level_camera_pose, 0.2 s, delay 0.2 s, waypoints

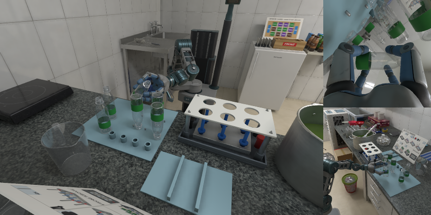R -95 349 685, -79 0 -62, 0 -100 0, 66, tips 0 -43 157, 43 0 157, 0 42 157, -43 0 157. Base. Camera 484, 1 55 84, 100 -1 0
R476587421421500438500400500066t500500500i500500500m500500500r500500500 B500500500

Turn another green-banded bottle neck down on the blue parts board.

R488586420429499430546424454052t500506499i492500498m500493498r509500498 B499500501
